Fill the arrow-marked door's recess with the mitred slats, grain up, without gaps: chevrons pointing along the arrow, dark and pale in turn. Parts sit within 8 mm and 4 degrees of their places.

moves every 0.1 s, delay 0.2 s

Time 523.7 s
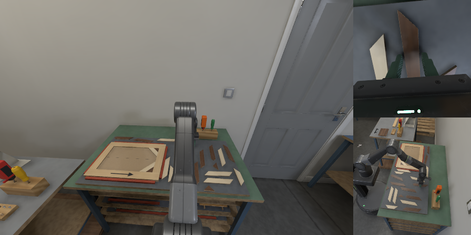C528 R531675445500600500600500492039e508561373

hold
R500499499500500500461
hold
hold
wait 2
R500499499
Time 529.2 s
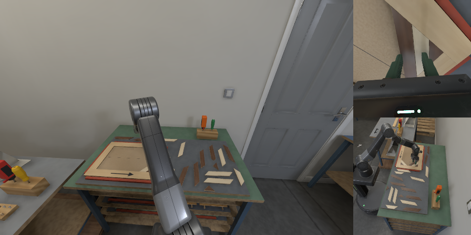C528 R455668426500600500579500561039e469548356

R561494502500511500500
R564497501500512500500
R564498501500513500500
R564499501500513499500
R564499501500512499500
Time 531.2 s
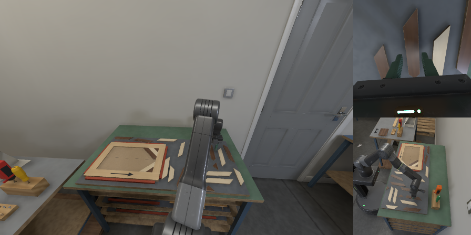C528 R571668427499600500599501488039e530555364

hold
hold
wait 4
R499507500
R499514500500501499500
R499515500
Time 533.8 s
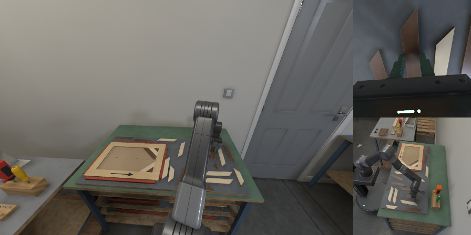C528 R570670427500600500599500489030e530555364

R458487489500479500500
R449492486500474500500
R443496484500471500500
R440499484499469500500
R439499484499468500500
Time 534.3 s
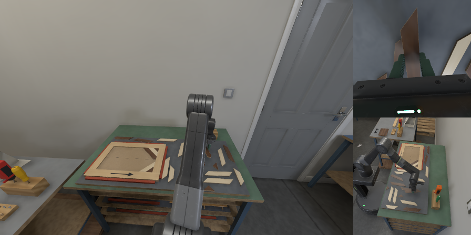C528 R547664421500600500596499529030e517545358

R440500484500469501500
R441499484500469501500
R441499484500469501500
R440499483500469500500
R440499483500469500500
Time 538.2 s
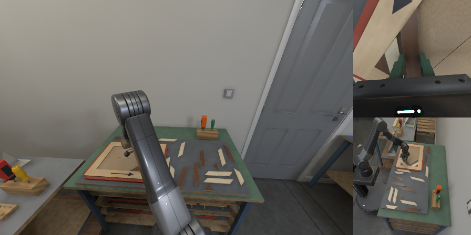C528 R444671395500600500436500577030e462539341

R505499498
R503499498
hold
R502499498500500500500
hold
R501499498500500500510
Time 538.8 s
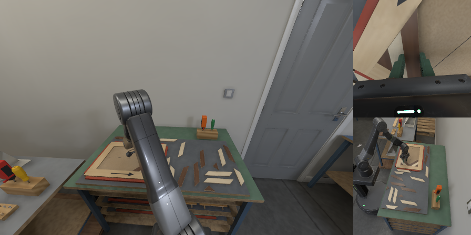C528 R446671395500600500436500577030e464539341

R501500498499500500509
hold
R501499499
hold
hold
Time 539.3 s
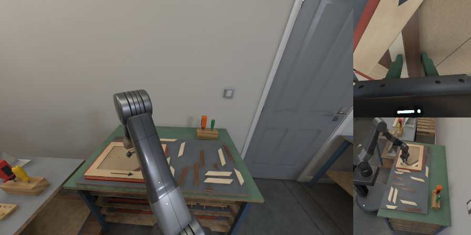C528 R446671394500600500436500577039e463539341

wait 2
R507493497501501500500
R515488495501503500500
R528485493500505500500
R540487491499507500500
R552490488500510500500
R559494486500511500500
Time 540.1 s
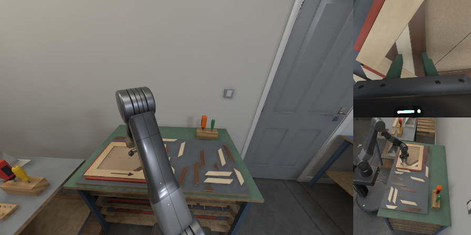C528 R455667392500600500440500580039e471534338

R562497485500512500500
R562499485500512500500
R562499485500512499500
R562499485500511499500
R562500485500511499500
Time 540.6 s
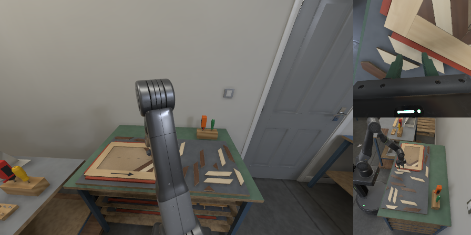C528 R489665384499600500460500592039e487528334

R563500485500512499500
R563500485500512499500
R562500485500512499500
R562499486500512499500
R562499486500512499500
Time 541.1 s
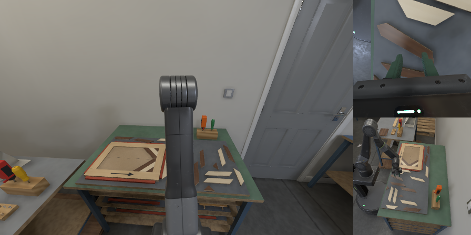C528 R519665376499600500479500598039e504526333

R563502486500512499500
R561504486500511499500
R555505487500510499500
R546505490500509499500
R532505493499506499500
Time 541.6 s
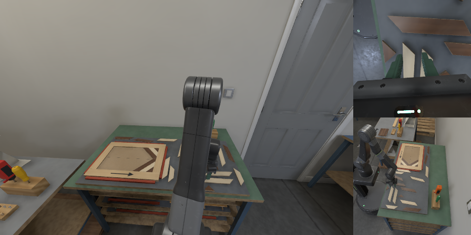C528 R551666368499600501501499600039e521528332

R520503495499503499500
R509501497
R503500499500501499500
hold
hold
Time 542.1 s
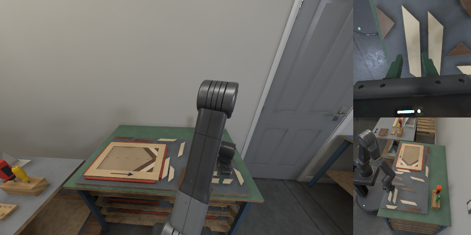C528 R564668365500600500509500600039e527530333

hold
hold
R498500500
hold
hold
hold
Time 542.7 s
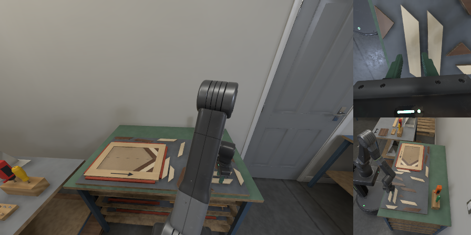C528 R563668365500600500509500600039e527530333

R499507501
R498514503
R499515502
R499511500
R499507499
R499504499
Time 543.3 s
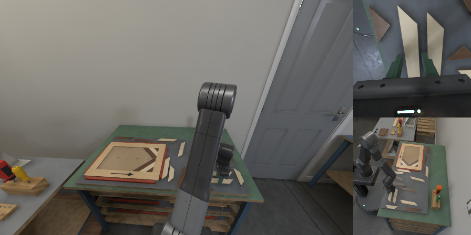C528 R563673366500600500509500600039e529533338

hold
hold
hold
R500499500500500500461
hold
hold
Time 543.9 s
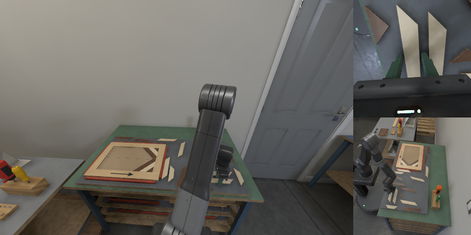C528 R563675366500600500509500600039e530534339

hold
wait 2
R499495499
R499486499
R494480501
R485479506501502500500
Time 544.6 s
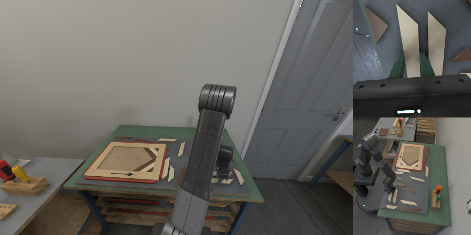C528 R563673366500600500509500600030e529532337

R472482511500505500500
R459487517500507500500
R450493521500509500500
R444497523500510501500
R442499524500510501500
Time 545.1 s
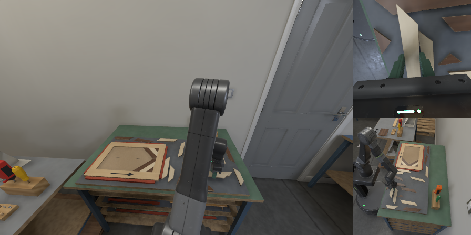C528 R550665372501600500517500599030e516528334

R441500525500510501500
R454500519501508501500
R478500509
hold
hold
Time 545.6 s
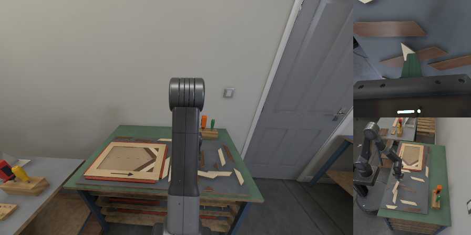C528 R523664384501600500533500594000e504528337

R522502490500498500539
R543504482500496500500
R546503481500496500500
R536501485500497500500
R520500491
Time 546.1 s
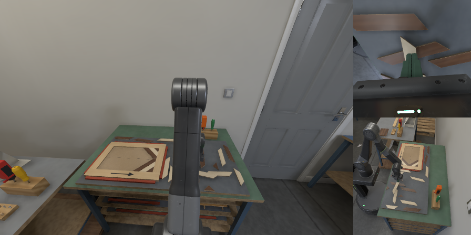C528 R536666379500600500529500596032e511528336

R507500496
R500500499500499499500
hold
R499501499
R500507500
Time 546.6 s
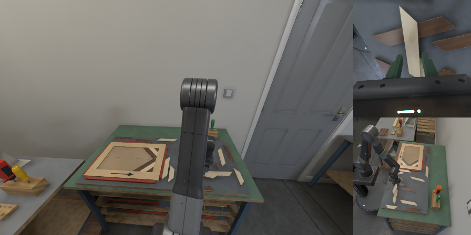C528 R542666377500600500527500596039e514528336

R500513500
R500514500
R500511500
R500507499
R499504499
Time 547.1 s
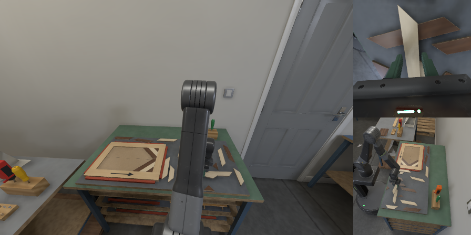C528 R542672377500600500527500596039e515532341

hold
hold
hold
R500499499500500500461
hold
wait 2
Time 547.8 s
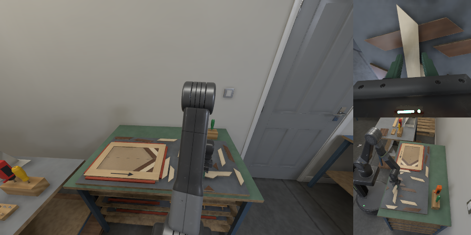C528 R542673377500600500527500596039e516532342

hold
hold
R500496500
R500489500
R494484501
R485483505500502500500
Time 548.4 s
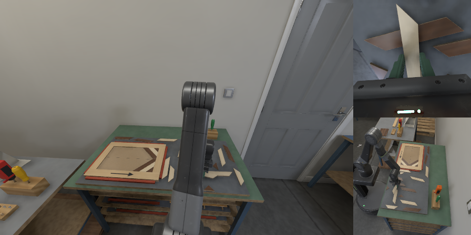C528 R542671377500600500527500596030e515531340

R472485511500505500500
R458490517500507500500
R448494521500508500500
R443498524500509501500
R441499525500509501500
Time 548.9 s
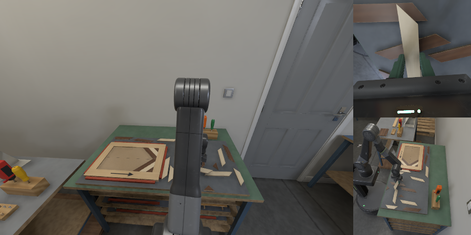C528 R528665383501600500535500594030e505528338

R440500525500509501500
R440500525500510501500
R440500525501510501500
R440499525501510500500
R440499525500510500500
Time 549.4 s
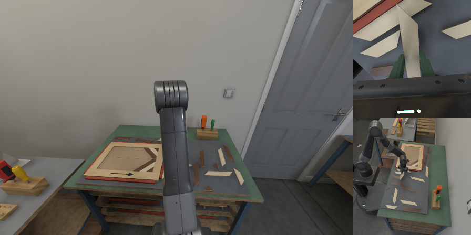C528 R493664399501600500552500585030e489532343

R440500525500510501500
R440500525500510501500
R440500525501509501500
R441502525501509501500
R445504523500509501500
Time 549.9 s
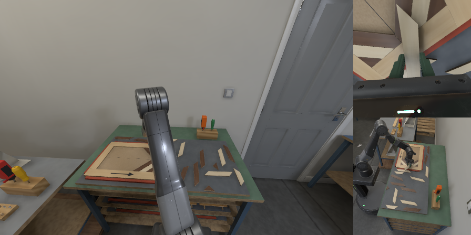C528 R464664412501600499566500575030e472541349

R452506520500508501500
R464505515500506501500
R477503510501504501500
R488501505501502500500
R495500501500501500500
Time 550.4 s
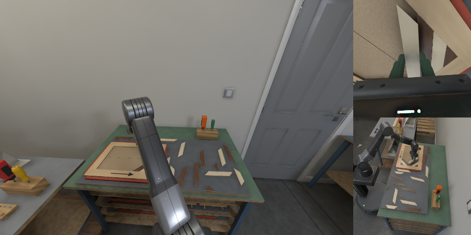C528 R439667423500600499576500565030e461551354

hold
hold
hold
hold
hold
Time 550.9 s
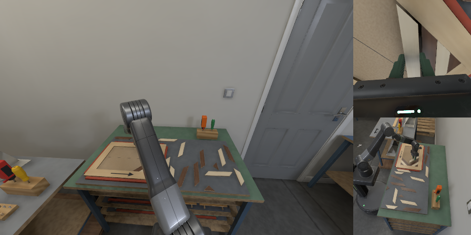C528 R437668424500600500577500564030e460552355

R503498499
hold
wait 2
R501504499
R501508499
R501509499
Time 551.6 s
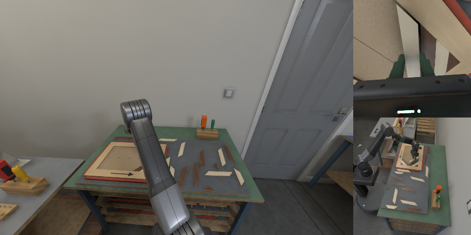C528 R437667424500600500577500564030e460552355

R501506499
R503503500
R505501502
R505500502
R503499500
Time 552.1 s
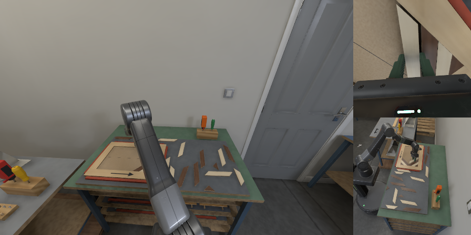C528 R438671425500600500577500564030e460553357

R502499500
hold
hold
R501499500501500500510
R501499500501500500509
hold
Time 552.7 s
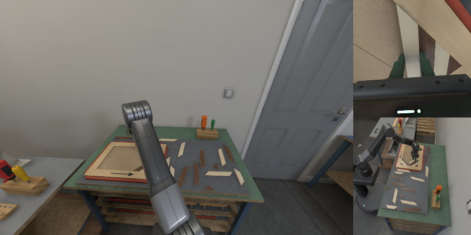C528 R439671425500600500577500564030e460553357

hold
hold
hold
hold
R501499499
hold
